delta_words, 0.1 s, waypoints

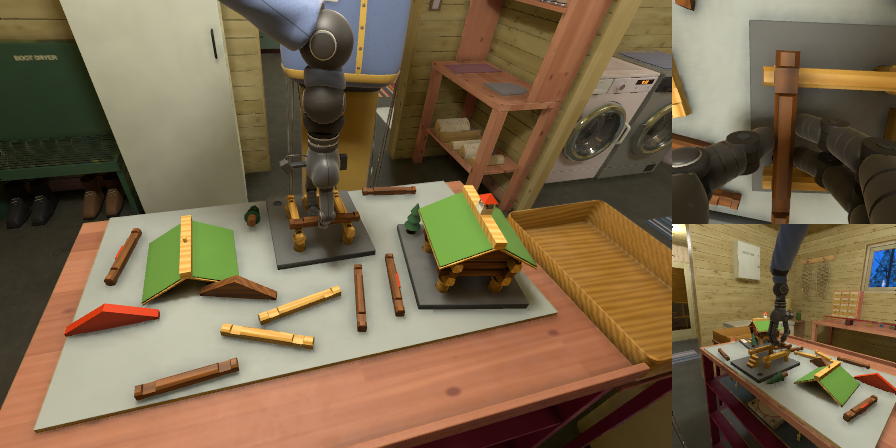R -8 496 602, 1 100 0, -23 0 97, 13, tips 0 -18 177, 15 17 178, -15 18 178. Base. Camera 617, 3 65 76, 100 -5 0

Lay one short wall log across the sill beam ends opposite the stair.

R down 13 near 1 tipaway 0 close 13t500510496i500491497m500492497 B500501500
